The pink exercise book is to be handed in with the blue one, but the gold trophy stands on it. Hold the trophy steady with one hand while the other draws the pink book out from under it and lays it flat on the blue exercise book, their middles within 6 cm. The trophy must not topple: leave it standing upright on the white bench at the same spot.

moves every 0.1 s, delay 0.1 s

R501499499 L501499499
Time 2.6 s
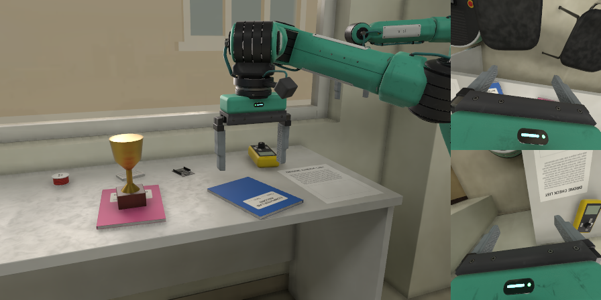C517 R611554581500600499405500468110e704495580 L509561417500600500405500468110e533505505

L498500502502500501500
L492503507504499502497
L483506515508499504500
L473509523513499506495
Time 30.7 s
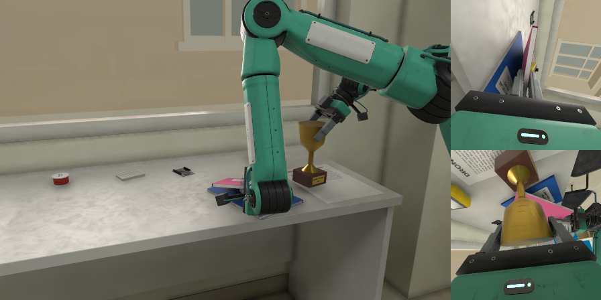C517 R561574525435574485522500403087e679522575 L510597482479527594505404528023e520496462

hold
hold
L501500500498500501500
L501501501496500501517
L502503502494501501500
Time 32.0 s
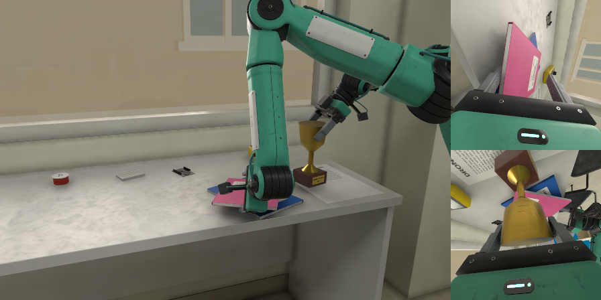C517 R561574525435574485522500403087e679522575 L510603483478548585510415551087e524491475

L499499486
L498499482
L498499481
L498498484
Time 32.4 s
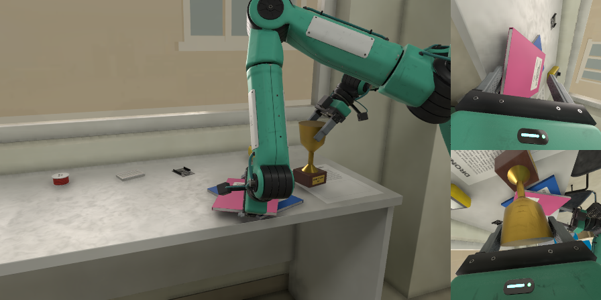C517 R561574525435574485522500403087e679522575 L509603477477550583510416553090e523493473

L499498488
L500499493
hold
hold
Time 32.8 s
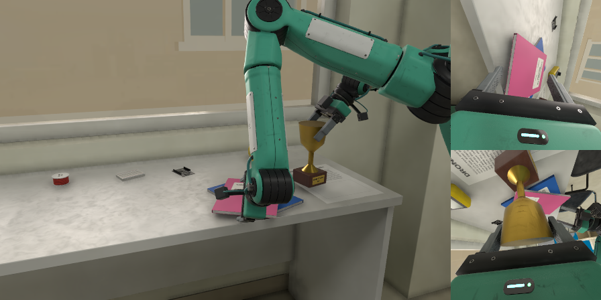C517 R561574525435574485522500403087e679522575 L508603473477550583510416553090e522494471

hold
hold
hold
L501499500
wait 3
L501493498
L502486497
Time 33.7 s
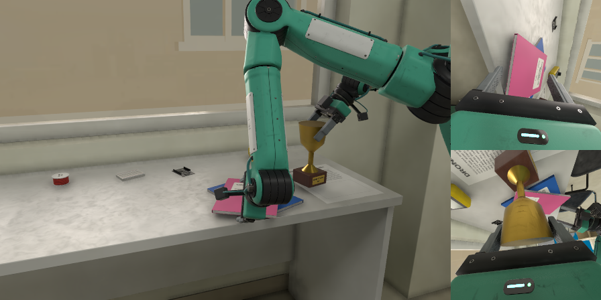C517 R561574525435574485522500403087e679522575 L508603473477550583510416553090e522494471

L505479497500500498500
L507476498499500496500
L510480504498501492500
L513487510497501488497
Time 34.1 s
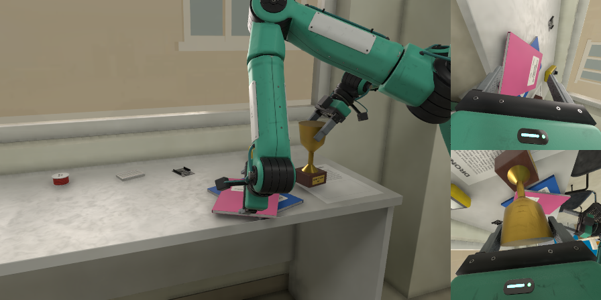C517 R561574525435574485522500403087e679522575 L510595473480552583506416554090e527487477

L516492514497501485500
L517495515496501483496
L517496516496501482500
L518495517496502482500
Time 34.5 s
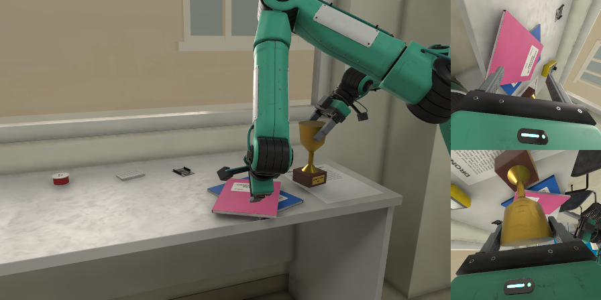C517 R561574525435574485522500403087e679522575 L515592478492559580491419558085e531484485

L518495516495502482500
L517495516495501482496
L518495517496501482500
L518495516496501483497
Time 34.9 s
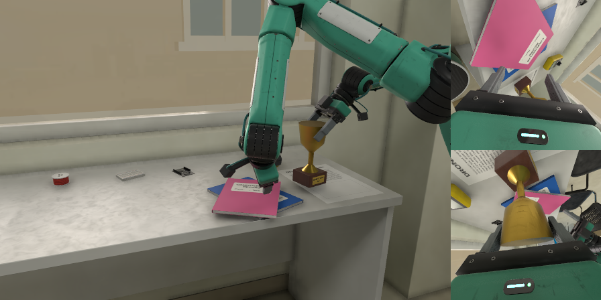C517 R561574525435574485522500403087e679522575 L522591485510564576471429564081e538481494

L517494516496501483500
L517494516496502482500
L518494516496502482500
L518494516496501482496
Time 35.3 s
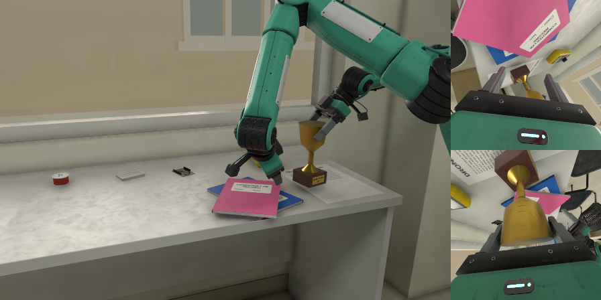C517 R561574525435574485522500403087e679522575 L530589493531563571453445570078e544480503

L517493517496501483500
L517493517496501483500
L518493516496501482500
L518493516496501482496
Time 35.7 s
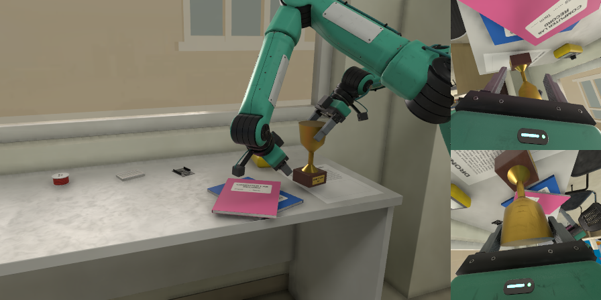C517 R561574525435574485522500403087e679522575 L537587500546559567443461573074e547481506

L517493516496502482500
L517492516496502482497
L517493516496501483500
L517494516496501484500
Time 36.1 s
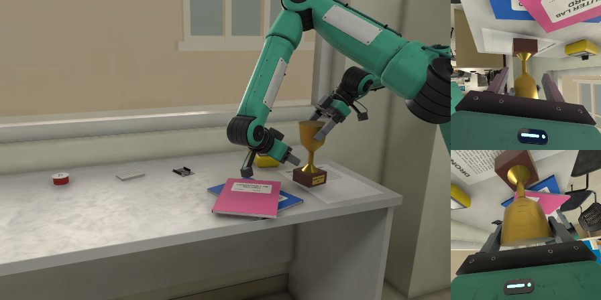C517 R561574525435574485522500403087e679522575 L545584508564547561437486576067e550483511

L518497516497501487500
L517500516498500491500
L514502512
L511502507500500499497
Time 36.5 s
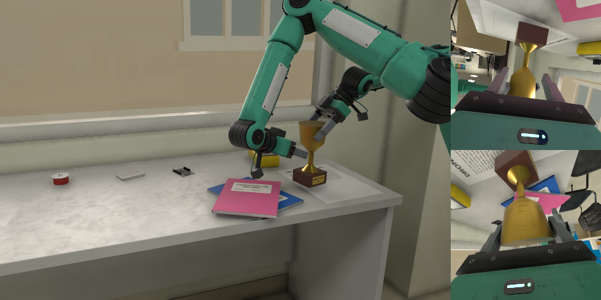C517 R561574525435574485522500403087e679522575 L551584514571538559436499577067e551485514

L506501503500500500497
hold
hold
hold
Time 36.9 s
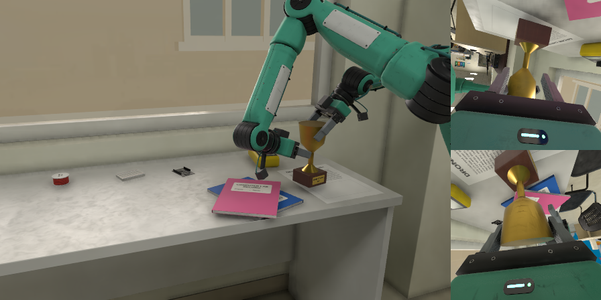C517 R561574525435574485522500403087e679522575 L553584517572537559436500577064e553485515

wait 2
L505500502
L508502505
L513505509
L517508512
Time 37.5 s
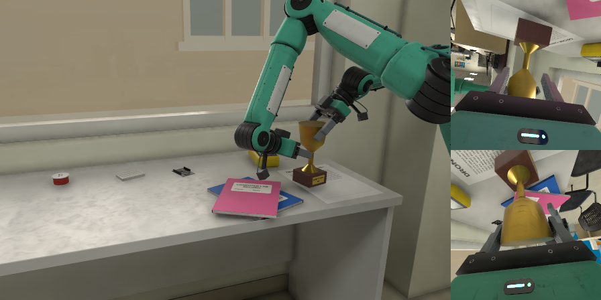C517 R561574525435574485522500403087e679522575 L555585518571538559436500577064e554485517

L519509513
L519510514
L519509514
L518508513501500501500
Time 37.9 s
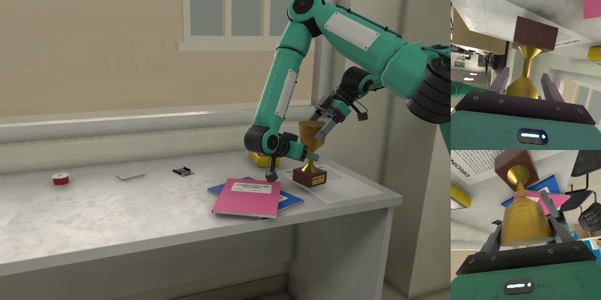C517 R561574525435574485522500403087e679522575 L562589524572537559436500577064e556487520

L514506509
L510504506
hold
hold
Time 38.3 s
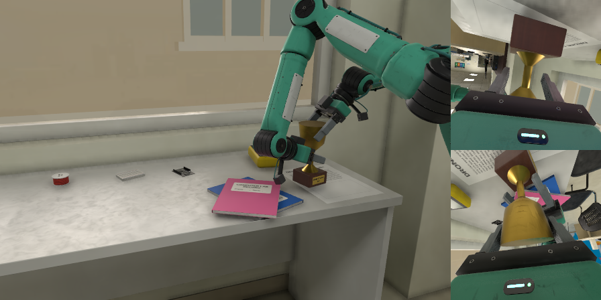C517 R561574525435574485522500403087e679522575 L568593528571537559436499577064e559488522

hold
L501499499500500500460
L501499500500500500460
L501499500500500500460
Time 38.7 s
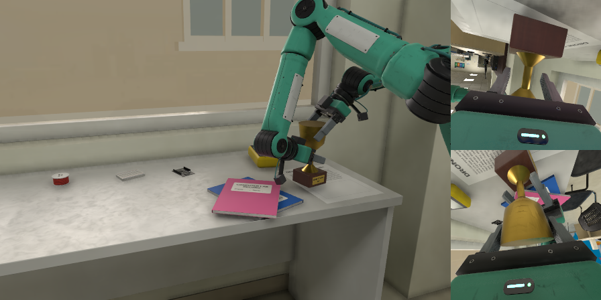C517 R561574525435574485522500403087e679522575 L568593528571537559436499577050e559489523

L502499499500500500472
R501498500500500500500 L502499499
hold
hold
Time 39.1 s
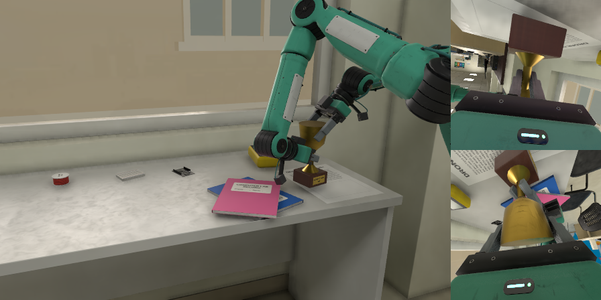C517 R561574525435574485523500403087e679522575 L568593528571537559436500577016e559489523

hold
R501498499500500501523
hold
hold
hold
